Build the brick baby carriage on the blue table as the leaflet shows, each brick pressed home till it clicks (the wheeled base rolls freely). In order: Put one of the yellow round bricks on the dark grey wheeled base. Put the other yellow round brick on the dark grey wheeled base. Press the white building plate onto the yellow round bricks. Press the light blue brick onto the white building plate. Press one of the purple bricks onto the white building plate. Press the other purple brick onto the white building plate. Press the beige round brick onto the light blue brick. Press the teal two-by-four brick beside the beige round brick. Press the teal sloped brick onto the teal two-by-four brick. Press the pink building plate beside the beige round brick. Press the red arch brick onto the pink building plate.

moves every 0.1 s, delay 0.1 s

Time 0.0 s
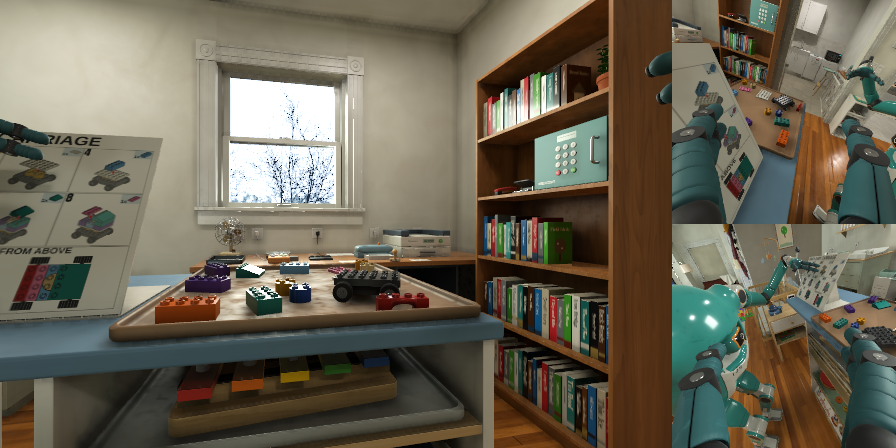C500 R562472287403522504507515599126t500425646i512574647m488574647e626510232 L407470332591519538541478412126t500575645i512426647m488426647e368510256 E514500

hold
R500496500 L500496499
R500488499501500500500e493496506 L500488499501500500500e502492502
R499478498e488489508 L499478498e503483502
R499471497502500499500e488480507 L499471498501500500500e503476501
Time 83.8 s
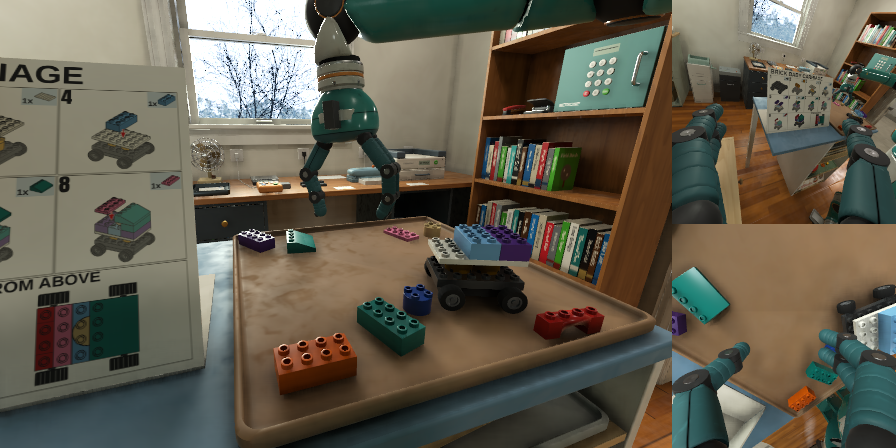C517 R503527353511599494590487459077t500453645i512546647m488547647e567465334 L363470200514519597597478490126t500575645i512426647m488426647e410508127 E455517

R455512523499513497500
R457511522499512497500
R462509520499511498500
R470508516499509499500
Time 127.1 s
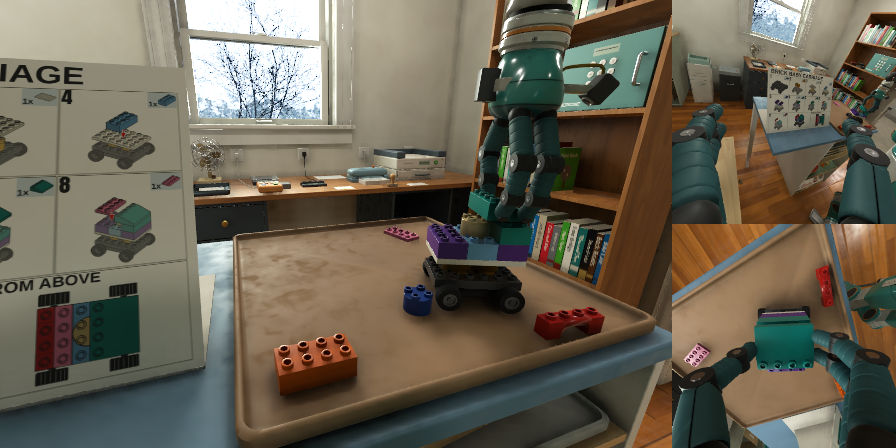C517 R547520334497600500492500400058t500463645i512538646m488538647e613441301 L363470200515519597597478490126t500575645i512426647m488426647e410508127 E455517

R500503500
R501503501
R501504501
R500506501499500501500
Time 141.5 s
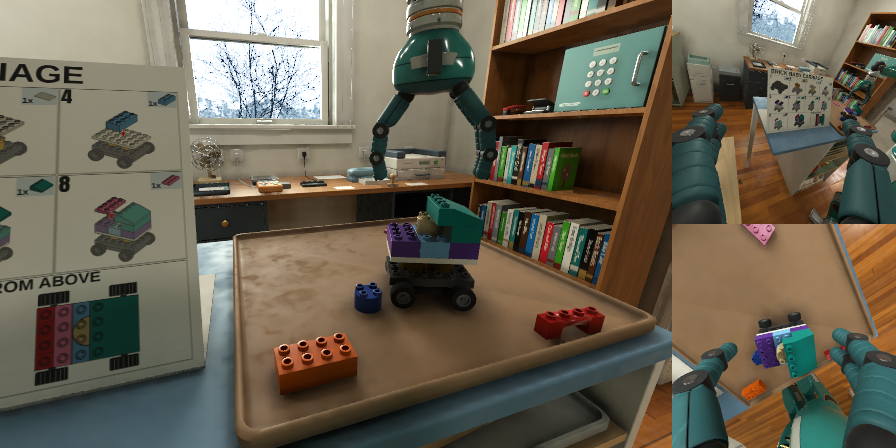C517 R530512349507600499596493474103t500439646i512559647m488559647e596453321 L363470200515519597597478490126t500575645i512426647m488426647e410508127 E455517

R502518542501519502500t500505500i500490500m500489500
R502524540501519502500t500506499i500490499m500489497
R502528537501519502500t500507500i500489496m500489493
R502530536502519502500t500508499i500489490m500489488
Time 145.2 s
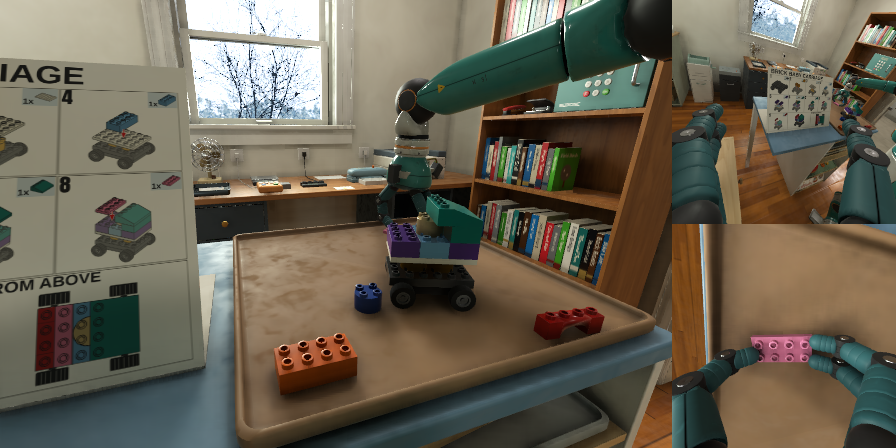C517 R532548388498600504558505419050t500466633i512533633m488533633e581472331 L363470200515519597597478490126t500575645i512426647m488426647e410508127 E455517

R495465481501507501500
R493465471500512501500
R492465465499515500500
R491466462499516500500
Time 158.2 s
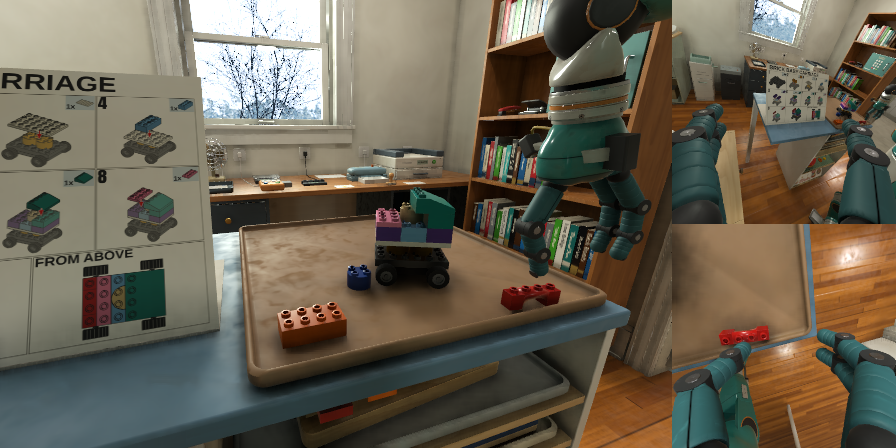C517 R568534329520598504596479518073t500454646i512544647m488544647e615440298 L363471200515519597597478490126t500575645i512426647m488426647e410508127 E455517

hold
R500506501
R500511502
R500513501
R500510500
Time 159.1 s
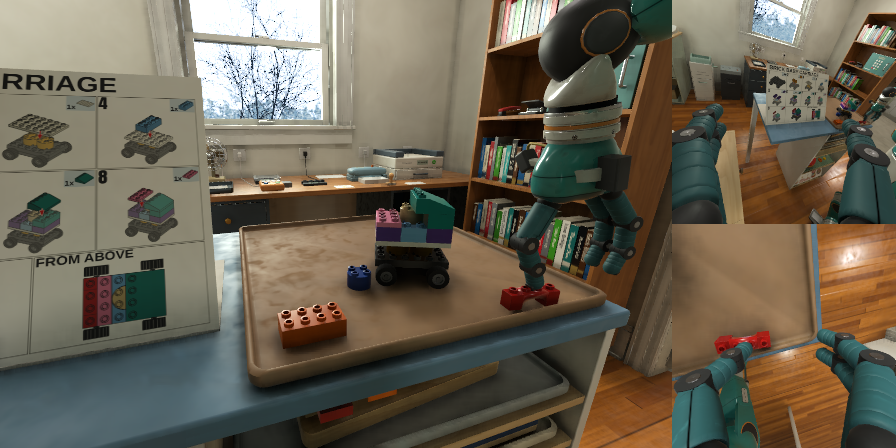C517 R568538330520598504596480518071t500456646i512544647m488544647e614441300 L363471200515519597597478490126t500575645i512426647m488426647e410508127 E455517

R487502505
R488501504t500496500
R492499503t500495500
R496497501t500495500
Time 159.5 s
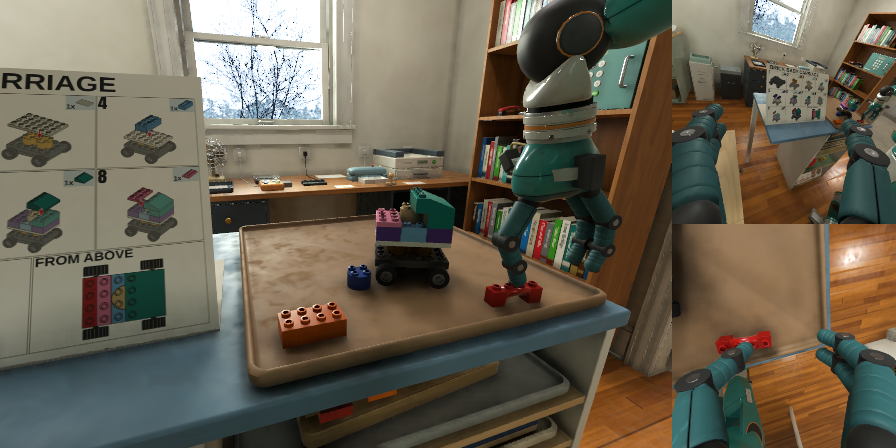C517 R563538331520598504596480518071t500456645i512544647m488544647e612444304 L363471200515519597597478490126t500575645i512426647m488426647e410508127 E455517

R496491500500500500500
R492487499499500503500
R486491498499500508500t500501500
R481498497498500511500t500502500
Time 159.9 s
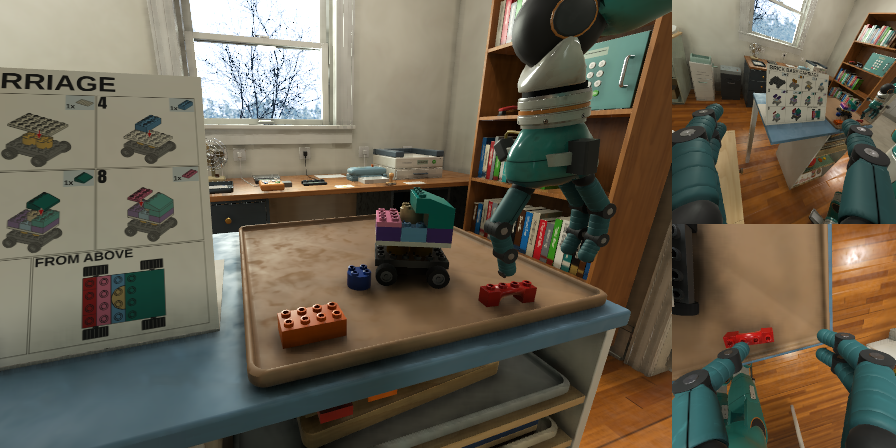C517 R561535331518598503597481518075t500452645i512544647m488544647e612443304 L363471200515519597597478490126t500575645i512426647m488426647e410508127 E455517

R480503496498500512500
R483504497498500511500
R491503499
R497501500499500502500
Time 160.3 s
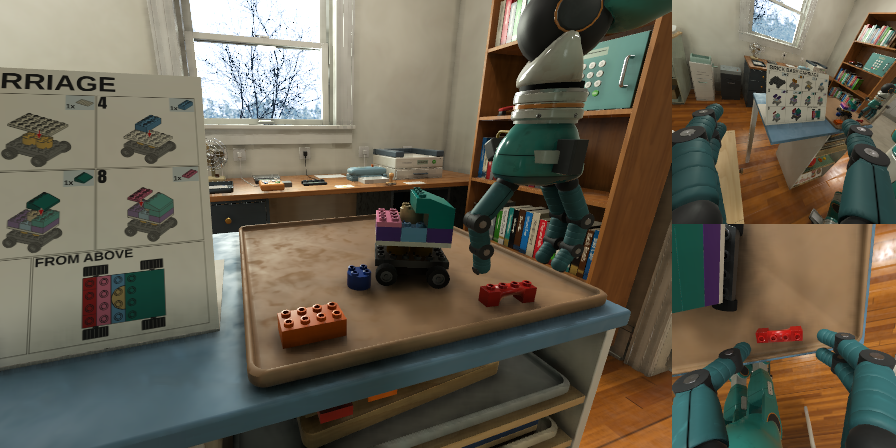C517 R552536330501600500598499518073t500454645i512544647m488544647e613443303 L363471200515519597597478490126t500575645i512426647m488426647e410508127 E455517

R499500500500500501500
hold
hold
R500509500500499500500
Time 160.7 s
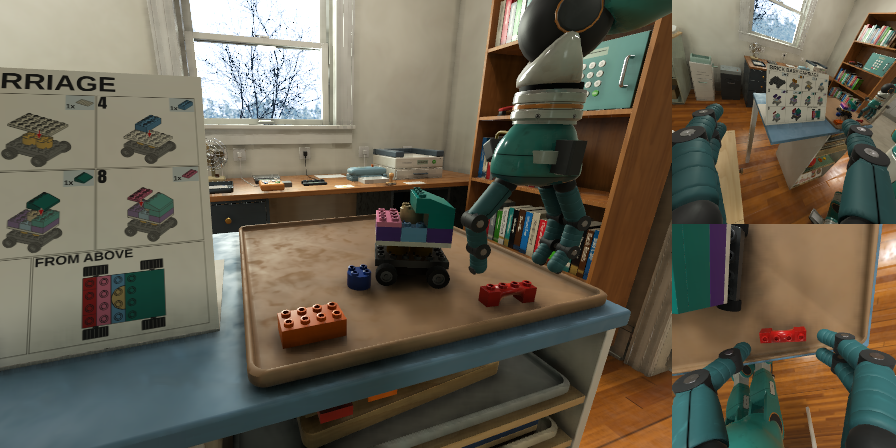C517 R552536330500600500598500518073t500454645i512544647m488544647e613443303 L363471200515519597597478490126t500575645i512426647m488426647e410508127 E455517

R498519500
R498521500
R499517501
R500509500
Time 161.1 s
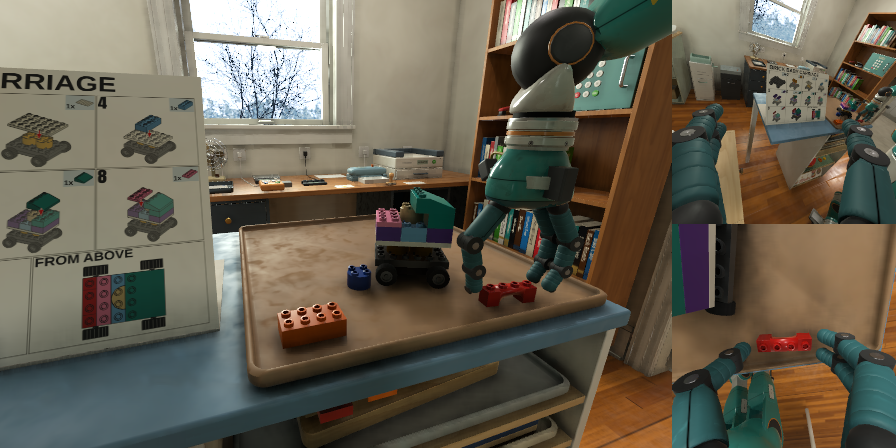C517 R552543330500600500598500519073t500454645i512544647m488544647e611445306 L363471200515519597597478490126t500575645i512426647m488426647e410508127 E455517

hold
hold
Rt500504500i500496500m500496500
Rt500512500i500488500m500488500
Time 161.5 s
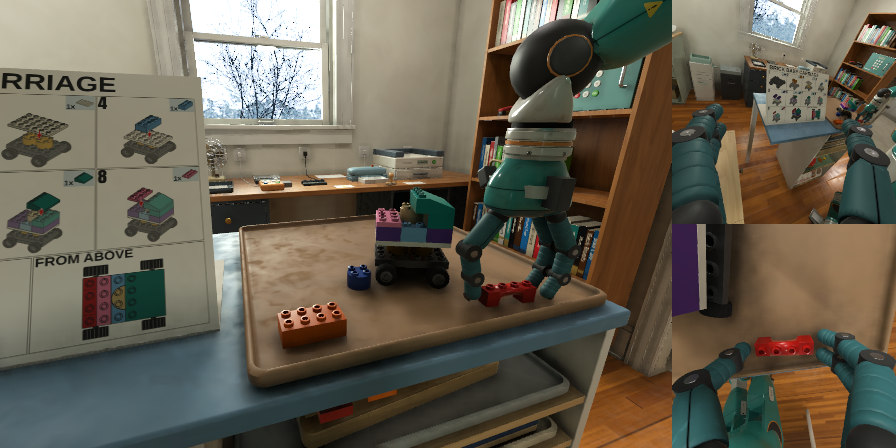C517 R551544330500600500598500519073t500454645i512544647m488544647e610446307 L363471200515519597597478490126t500575645i512426647m488426647e410508127 E455517

Rt500512500i500488500m500488500
Rt500502500i500499500m500498500
Rt500504499i500498499m500497499
Rt500508499i500496499m500495499
Rt500509499i500494499m500494499
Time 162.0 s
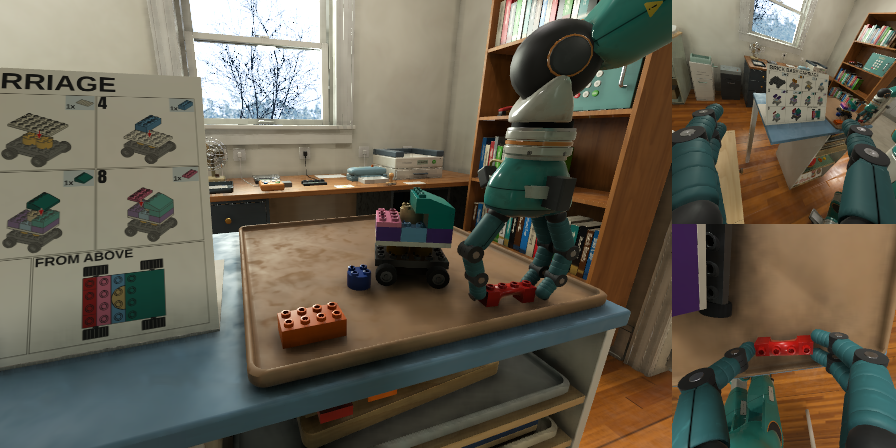C517 R551544330500600500598500519060t500461645i512538647m488538647e610446307 L363471200515519597597478490126t500575645i512426647m488426647e410508127 E455517

Rt500510499i500493499m500492499
hold
hold
R499488501500498500500
R497476502500495500500
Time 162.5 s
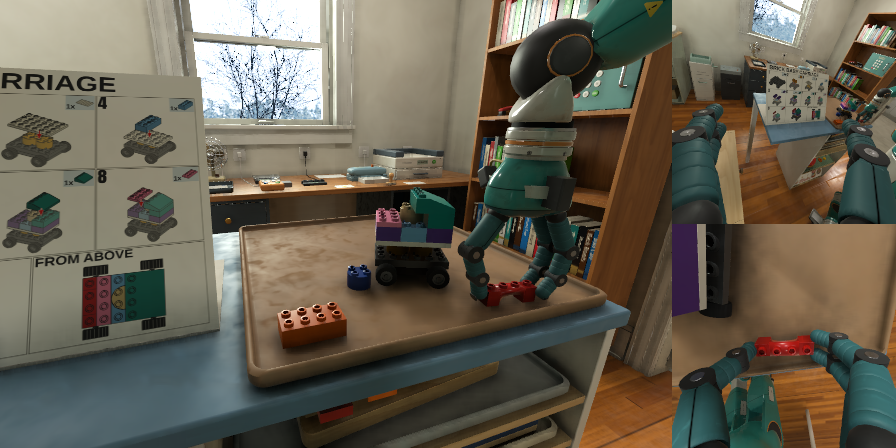C517 R551544330500600500598500520058t500462645i512537646m488537646e610446307 L363471200515519597597478490126t500575645i512426647m488426647e410508127 E455517

R494471504500490500500
R491473505500484500500
R489473507500481500500e501504501
R488474507500481500500
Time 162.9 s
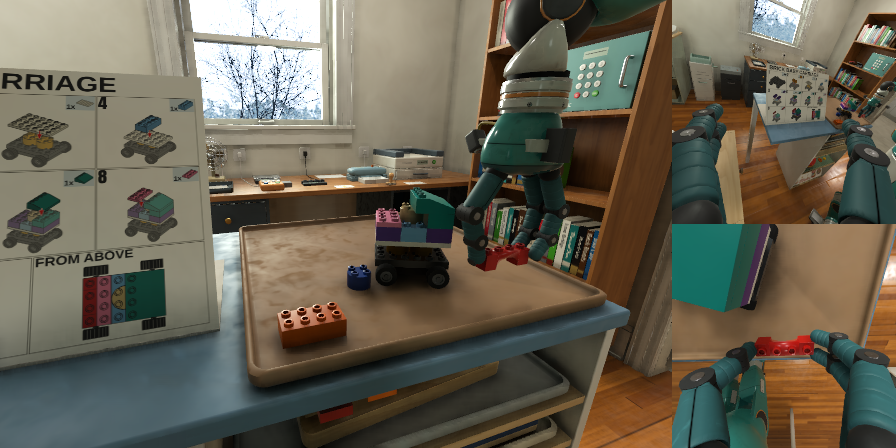C517 R548532332500600500593500537058t500462645i512537646m488537646e612444304 L363471200515519597597478490126t500575645i512426647m488426647e410508127 E455517

R488474507500482500500
R488474507500482500500
R488474508500481500500
R487475508500481500500
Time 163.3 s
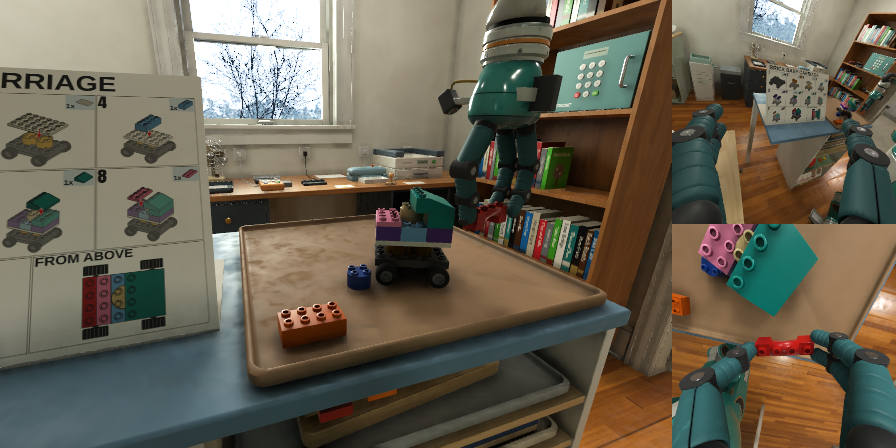C517 R543520335499600500579500561058t500462645i512537646m488537646e611445306 L363470200515519597597478490126t500575645i512426647m488426647e410508127 E455517

R485478509500482501500
R483481511500482501500
R480489513500481500500
R476496515500481500500
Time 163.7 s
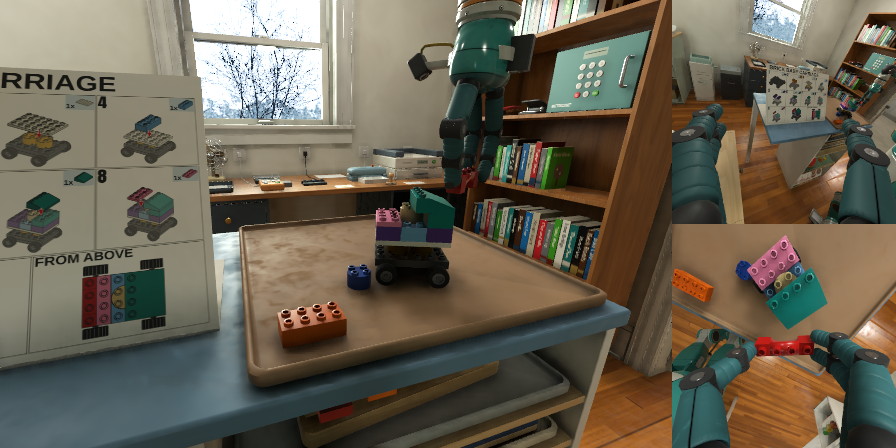C517 R537511339499600500560501580058t500462645i512537646m488537646e607446310 L363470200515519597597478490126t500575645i512426647m488426647e410508127 E455517

R474500516500482500500
R474500516500482500500
R475501515500481500500
R476503515501481500500
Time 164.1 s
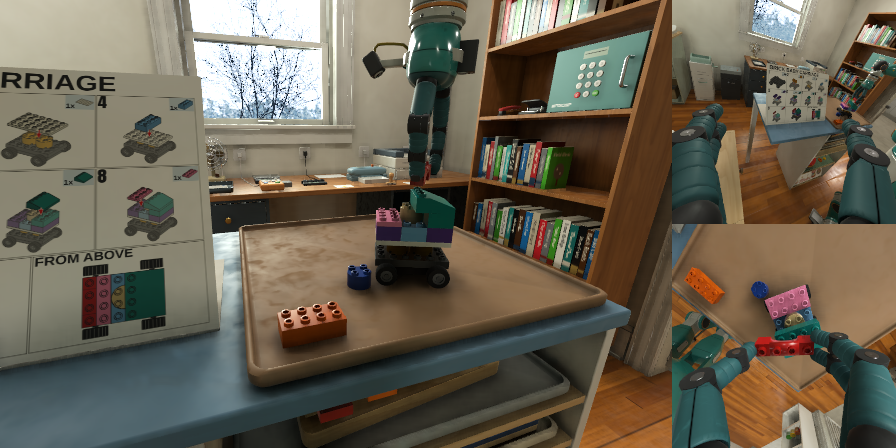C517 R526511346499600498535502594058t500462645i512537646m488537646e598451320 L363470200515519597597478490126t500575645i512426647m488426647e410508127 E455517

R478509514501483501500
R481515512500486501500
R488521507500492500500
R495522503
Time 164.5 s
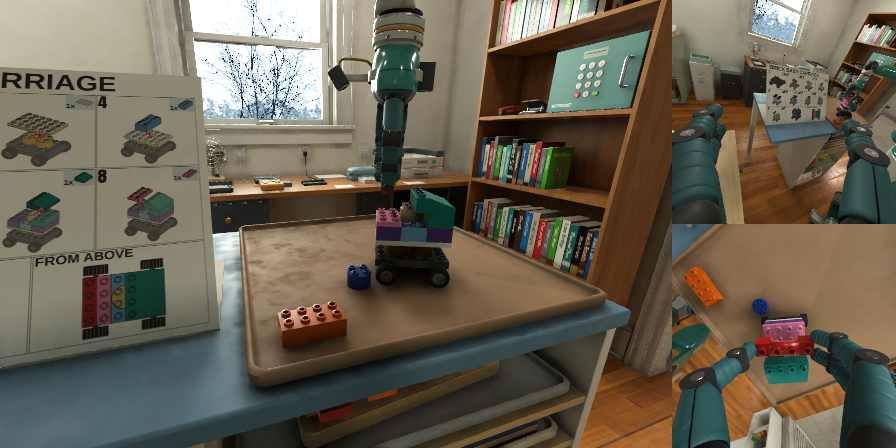C517 R517516351499600498513502599058t500462645i512537646m488537646e589455326 L363470200515519597597478490126t500575645i512426647m488426647e410508127 E455517

R500514501
R501505499
hold
hold
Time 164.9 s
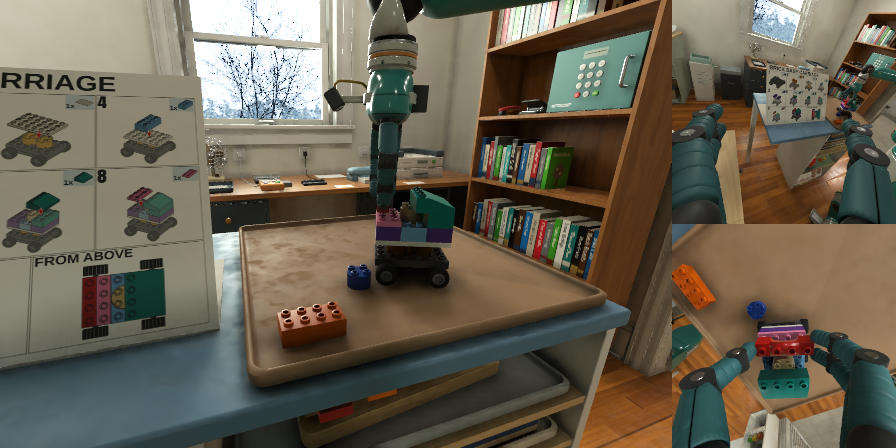C517 R516521352499600498512502599058t500462645i512537646m488537646e587458327 L363470200515519597597478490126t500575645i512426647m488426647e410508127 E455517

hold
hold
R499500501
hold
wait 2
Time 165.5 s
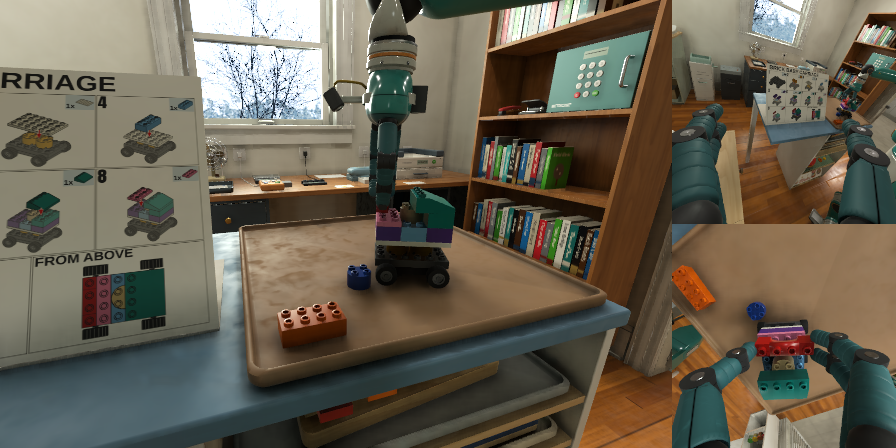C517 R516521352499600498512502599058t500462645i512537646m488537646e587458327 L363470200515519597597478490126t500575645i512426647m488426647e410508127 E455517

R500501498501499500500
R501502496501498500500
R501502497
hold
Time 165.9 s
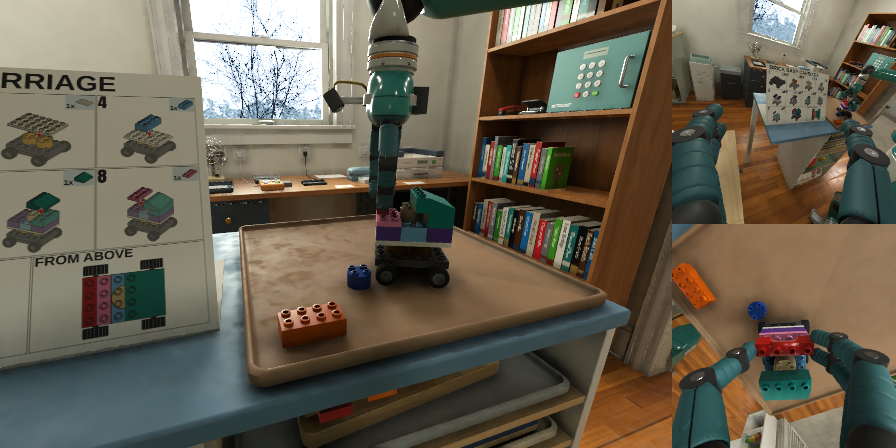C517 R516521351499600499510501599058t500462645i512537646m488537646e587458327 L363470200515519597597478490126t500575645i512426647m488426647e410508127 E455517

R500500499
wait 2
R500501500
R500503500
R500503500
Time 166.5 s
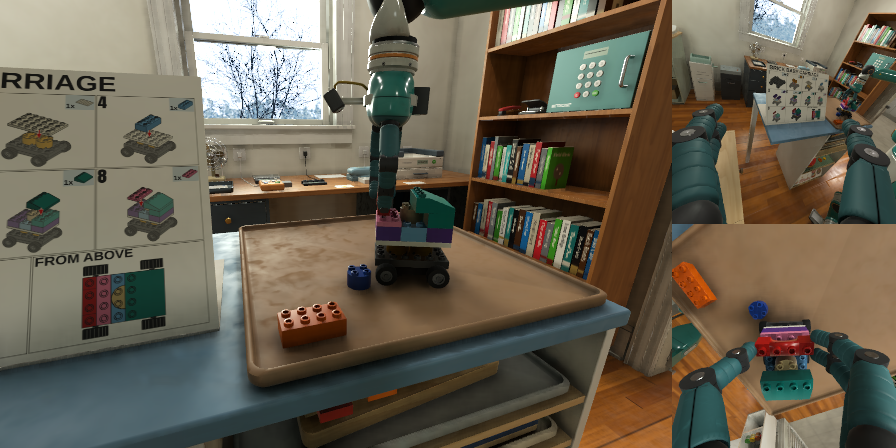C517 R516522351499600499510501599058t500462645i512537646m488537646e588458327 L363470200515519597597478490126t500575645i512426647m488426647e410508127 E455517

R500503500
hold
R500502499
R500502500
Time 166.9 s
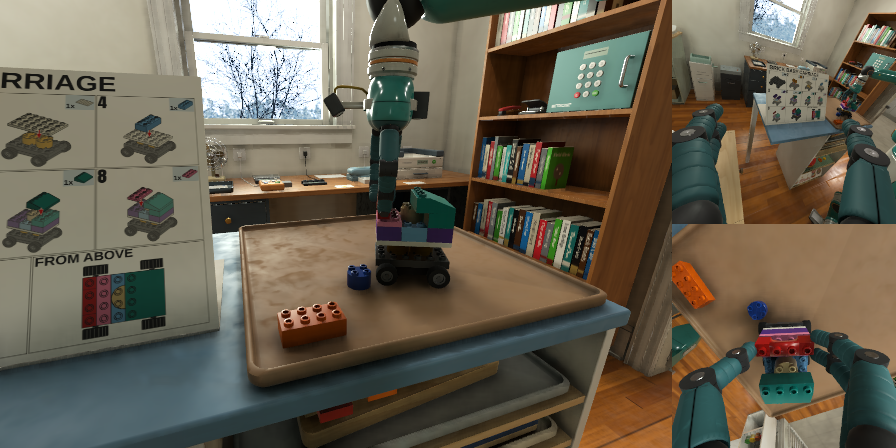C517 R516523351499600499510501599058t500462645i512537646m488537646e588458327 L363470200515519597597478490126t500575645i512426647m488426647e410508127 E455517

R500502500
hold
hold
hold
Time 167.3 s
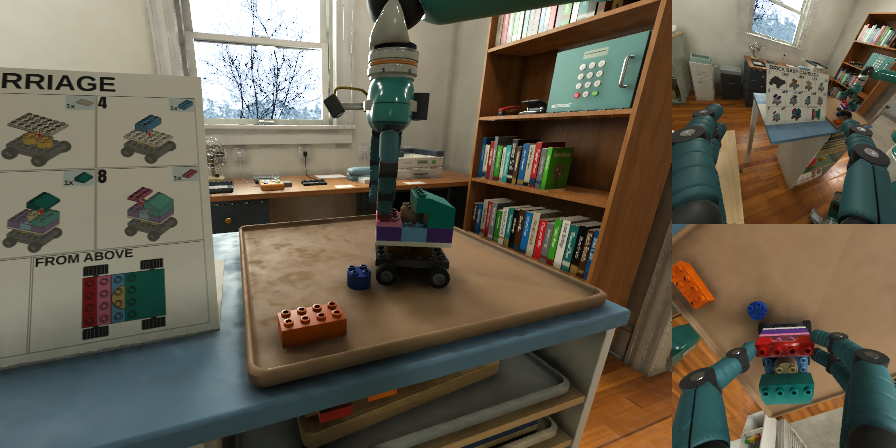C517 R516523351499600499510501599058t500462645i512537646m488537646e588458327 L363471200515519597597478490126t500575645i512426647m488426647e410508127 E455517

R500500500t500507499i500495500m500494500
Rt500502500i500498500m500498500
Rt500499500i500501500m500501500
R500500500t500498500i500502500m500502500
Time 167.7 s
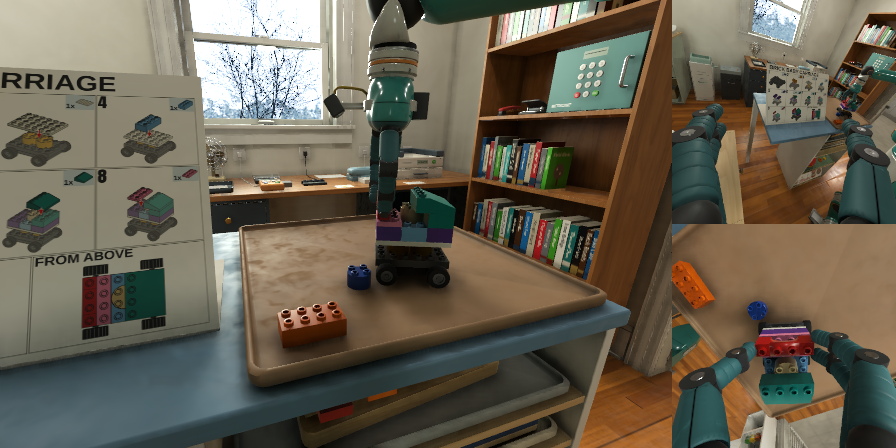C517 R516523351499600499510501599059t500462646i512537647m488538647e588458327 L363471200515519597597478490126t500575645i512426647m488426647e410508127 E455517

Rt500497500i500503500m500503500
Rt500496500i500504500m500504500
Rt500497500m500503500
Rm500501500
